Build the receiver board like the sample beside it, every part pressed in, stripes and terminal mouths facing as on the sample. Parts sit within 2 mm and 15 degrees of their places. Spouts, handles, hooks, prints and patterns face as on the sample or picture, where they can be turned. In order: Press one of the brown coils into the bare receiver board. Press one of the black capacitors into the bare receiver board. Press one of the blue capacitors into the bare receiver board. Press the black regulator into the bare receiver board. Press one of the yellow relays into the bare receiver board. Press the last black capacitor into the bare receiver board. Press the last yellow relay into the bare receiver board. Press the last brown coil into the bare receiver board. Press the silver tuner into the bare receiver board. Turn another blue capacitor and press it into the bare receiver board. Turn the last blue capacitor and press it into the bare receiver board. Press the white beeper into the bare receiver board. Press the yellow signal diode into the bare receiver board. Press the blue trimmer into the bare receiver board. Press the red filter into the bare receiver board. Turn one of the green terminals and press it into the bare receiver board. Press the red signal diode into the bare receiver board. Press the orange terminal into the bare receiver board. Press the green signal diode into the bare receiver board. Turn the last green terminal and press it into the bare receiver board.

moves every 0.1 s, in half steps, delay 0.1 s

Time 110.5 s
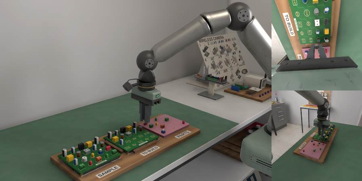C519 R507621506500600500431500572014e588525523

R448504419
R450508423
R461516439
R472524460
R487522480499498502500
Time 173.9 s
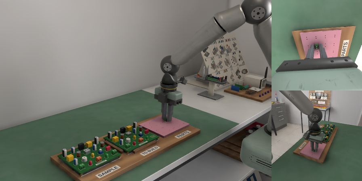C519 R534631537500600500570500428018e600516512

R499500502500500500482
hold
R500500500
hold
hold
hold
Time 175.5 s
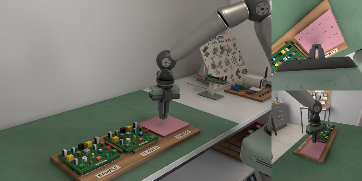C519 R528623523500600500594500535009e603514515

R480500453499386502500
R480500456499386502500
R479500455500386500500
R480502453500386500500
R480502453500386500500
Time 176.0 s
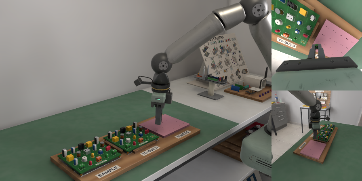C519 R522623509500600500501500600009e598517517

R480502456500390500500
R480508456500406500500
R482512460499428502500
R491516476499460502500
R498516493
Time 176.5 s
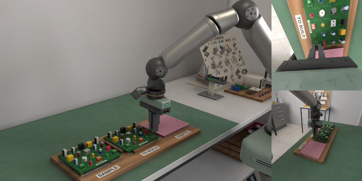C519 R517626498500600500432500573009e593521519

R500510500500498500500
R500504500
R500502500
hold
hold
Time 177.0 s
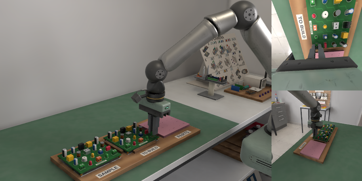C519 R517627498500600500431500572009e592521519

hold
R500502500
R502504501
R502508501
R499510502
R500512500
R500512500
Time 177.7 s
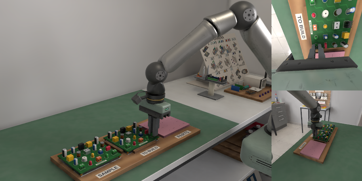C519 R517629499500600500431500572009e591522519

hold
hold
R500506500
R500504500501500498510
R500502500500500500509
R500500500500500500500
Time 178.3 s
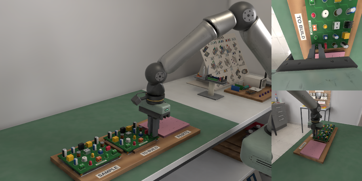C519 R517630498500600500431500572018e591522519

hold
hold
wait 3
R500494500
R500488500
R501486498
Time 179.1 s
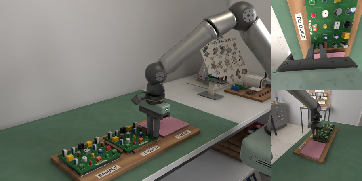C519 R517629498500600500431500572018e591522519

R501488498
R500492500
hold
hold
R500500500500500500482
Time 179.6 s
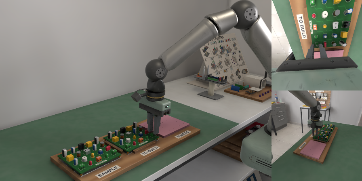C519 R517626498500600500431500572018e592521519

hold
hold
hold
hold
R500504500
R500508500
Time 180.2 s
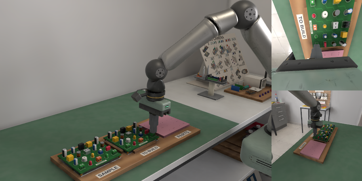C519 R517627498500600500431500572000e592521519

R500510500
R500512500
R500518500
R500522500
R500528500
R500534500
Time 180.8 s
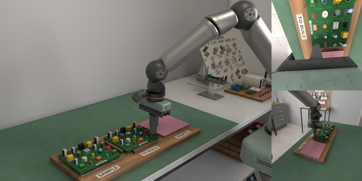C519 R517627498499600500431499572000e592521519

R500538500
R500542500
R500542500
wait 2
R500532500
R500524500
